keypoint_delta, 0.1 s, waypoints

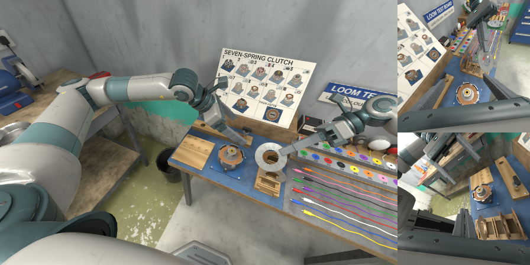R 284 426 305, -80 60 -9, 42 65 63, 1. L 141 408 395, 70 71 6, 9 0 -100, 117. Base. Camera 634, 0 74 68, 100 0 0

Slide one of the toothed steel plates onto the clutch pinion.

R494523540479458495472458483 L501499500498503500499501500 B499500500
